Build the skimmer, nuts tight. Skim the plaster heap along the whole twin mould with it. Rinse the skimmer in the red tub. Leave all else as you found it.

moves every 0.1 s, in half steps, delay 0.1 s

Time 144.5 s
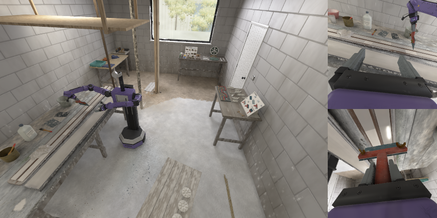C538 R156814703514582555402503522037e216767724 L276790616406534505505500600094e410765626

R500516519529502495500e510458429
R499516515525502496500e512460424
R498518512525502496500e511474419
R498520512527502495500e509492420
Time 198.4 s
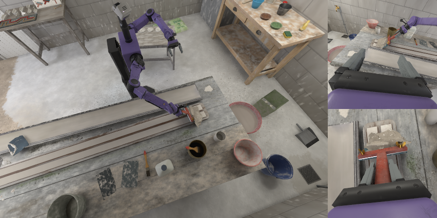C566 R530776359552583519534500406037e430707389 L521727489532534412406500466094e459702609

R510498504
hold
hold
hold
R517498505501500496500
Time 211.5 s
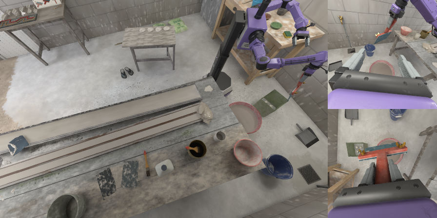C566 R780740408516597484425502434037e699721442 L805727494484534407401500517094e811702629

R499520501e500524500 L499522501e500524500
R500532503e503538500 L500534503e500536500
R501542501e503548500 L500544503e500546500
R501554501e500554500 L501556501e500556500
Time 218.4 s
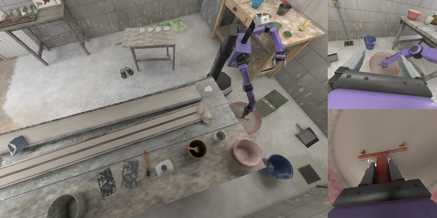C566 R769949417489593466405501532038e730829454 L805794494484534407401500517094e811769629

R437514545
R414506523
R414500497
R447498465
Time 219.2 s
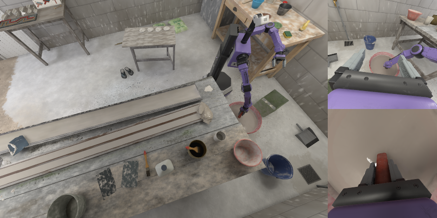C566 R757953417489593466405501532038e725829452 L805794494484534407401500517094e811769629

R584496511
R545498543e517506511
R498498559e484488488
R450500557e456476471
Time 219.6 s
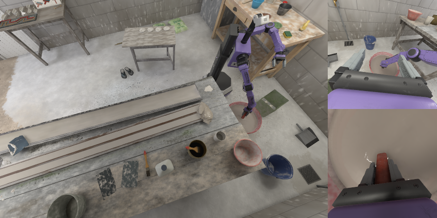C566 R769953416489593465405501532038e733832457 L805794494484534407401500517094e811769629

R423498542
R415498510
R425498480
R468498452
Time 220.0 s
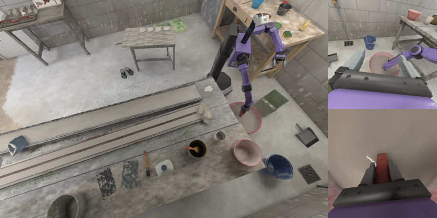C566 R760953423490593465405502532038e725829453 L805794494484534407401500517094e811769628

R515498442
R559498445
R582498465
R582496499
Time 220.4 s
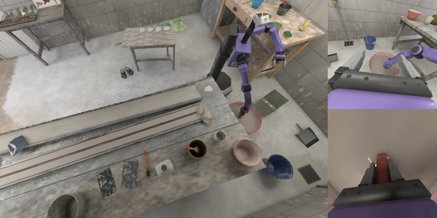C566 R759953416489593466405501532038e726830453 L805794494484534407401500517094e811769629

R567496532
R521498553
R475498560
R431500548
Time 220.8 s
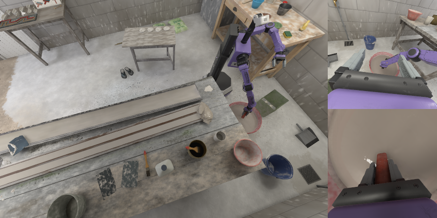C566 R769953418490593465405501532038e732832457 L805794494484534407401500517094e811769629

R416500532
R431500517
hold
R483498503
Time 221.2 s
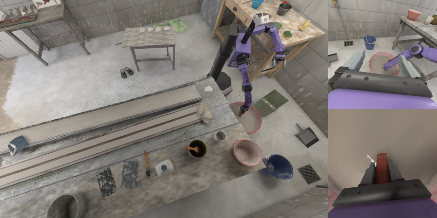C566 R759953424490593465405502532038e725828452 L805794494484534407401500517094e811769628

hold
hold
hold
R490498476
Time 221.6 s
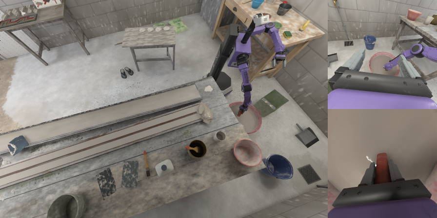C566 R757953424490593465405501532038e724827452 L805794494484534407401500517094e811769629

R488498452
R510498438
R540494441
R557478464
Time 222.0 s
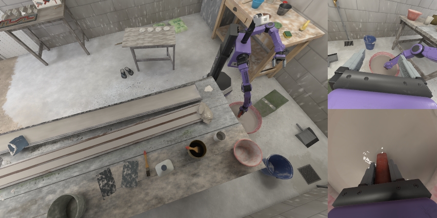C566 R755953419489593466405501532038e724827452 L805794494484534407401500517094e811769629

R552456486
R530434509
R507418524
R495406526
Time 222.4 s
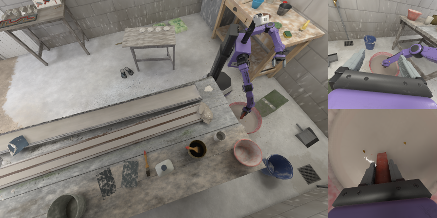C566 R763948415489593465405501532038e727826452 L805794494484534407401500517094e811769629

R492400520e441428460
R495396511
R497394506
R499392501
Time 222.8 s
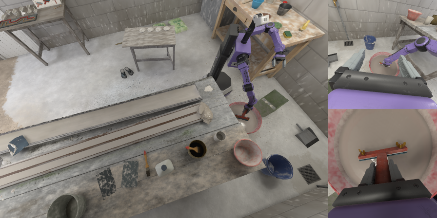C566 R762933418489593465405501532037e719814445 L805794494484534407401500517094e811769628

R500394500
R500406500
R500424500
R500452500
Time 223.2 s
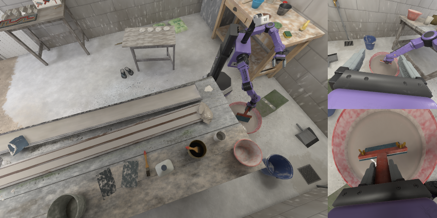C566 R762917419490593466405501532037e711804442 L805794494484534407401500517094e811769628

R500474500
hold
hold
hold
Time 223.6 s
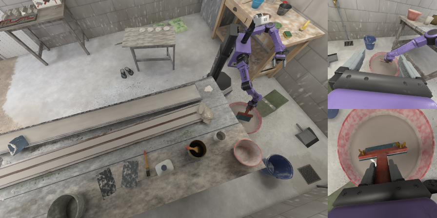C566 R762911419490593466405501532037e708802441 L805794494484534407401500517094e811769629

hold
hold
hold
hold
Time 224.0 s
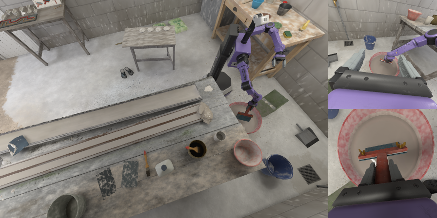C566 R762911419490593466405501532037e708802441 L805794494484534407401500517094e811769629

hold
hold
hold
hold
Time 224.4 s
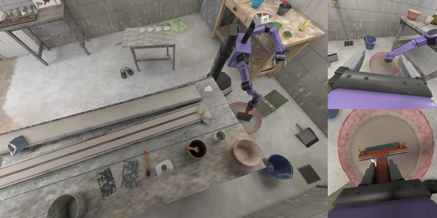C566 R762911419490593466405501532037e708802441 L805794494484534407401500517094e811769628

hold
hold
hold
hold
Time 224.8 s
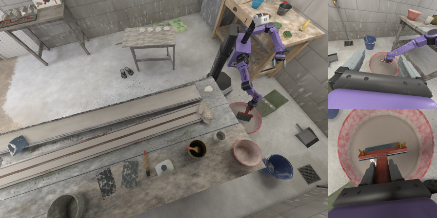C566 R762911419490593466405501532037e708802441 L805794494484534407401500517094e811769628

hold
hold
hold
hold
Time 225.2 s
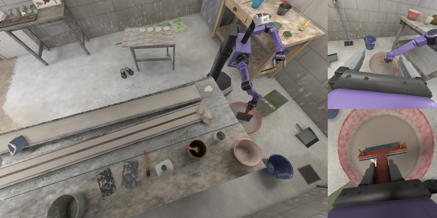C566 R762911419490593466405501532037e708802441 L805794494484534407401500517094e811769628

hold
hold
hold
hold
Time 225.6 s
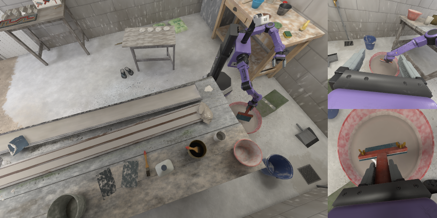C566 R762911419490593466405501532037e708802441 L805794494484534407401500517094e811769628

hold
hold
hold
hold
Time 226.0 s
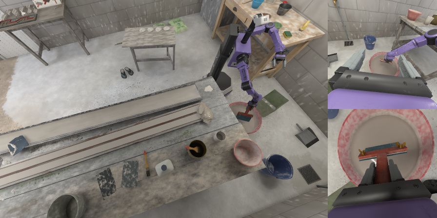C566 R762911419490593466405501532037e708802441 L805794494484534407401500517094e811769628

hold
hold
hold
hold
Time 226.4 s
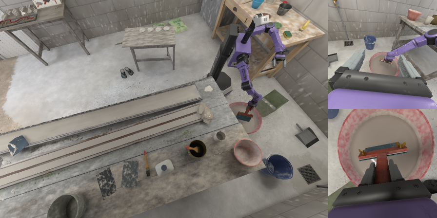C566 R762911419490593466405501532037e708802441 L805794494484534407401500517094e811769629

hold
hold
hold
hold
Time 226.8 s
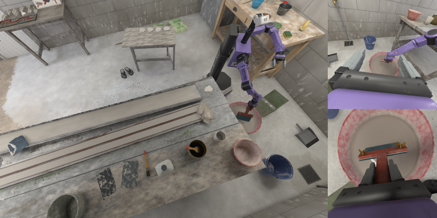C566 R762911419490593466405501532037e708802441 L805794494484534407401500517094e811769629

hold
hold
hold
hold
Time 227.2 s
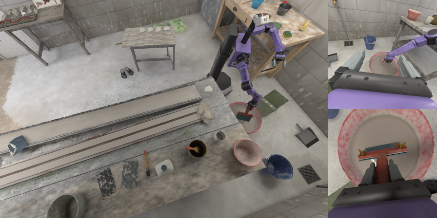C566 R762911419490593466405501532037e708802441 L805794494484534407401500517094e811769628

hold
hold
hold
hold
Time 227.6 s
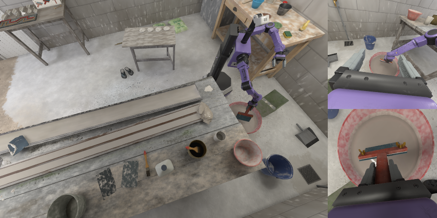C566 R762911419490593466405501532037e708802441 L805794494484534407401500517094e811769629

hold
hold
hold
hold
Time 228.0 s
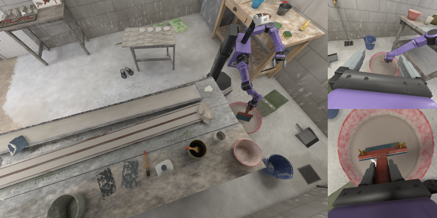C566 R762911419490593466405501532037e708802441 L805794494484534407401500517094e811769629

hold
Re507494498
Re514488497
hold
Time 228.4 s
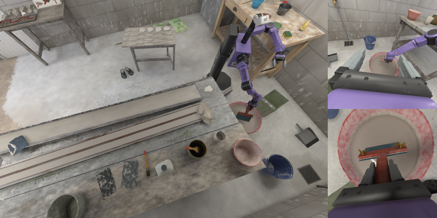C566 R762911419490593466405501532037e708801441 L805794494484534407401500517094e811769628

Re521480495
hold
Re525478497
R500496500e528476497
